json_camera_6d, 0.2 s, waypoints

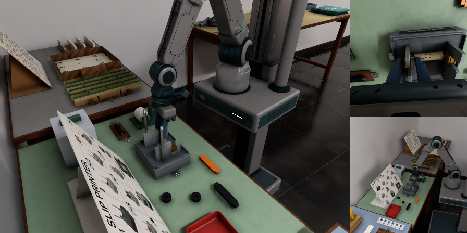R -52 58 875, -6 86 50, 53 45 -71, 27. Base. Camera 610, -2 -83 -55
{"arm": {"position": [-0.052, 0.058, 0.875], "rotation": [0.844, -0.223, 0.487, 0.532, 0.454, -0.715], "gripper": 0.027}, "base": [0.000, 0.000, 0.000]}

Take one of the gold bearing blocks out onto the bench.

{"arm": {"position": [-0.052, 0.057, 0.875], "rotation": [0.845, -0.223, 0.487, 0.532, 0.454, -0.715], "gripper": 0.000}, "base": [0.000, 0.000, 0.000]}
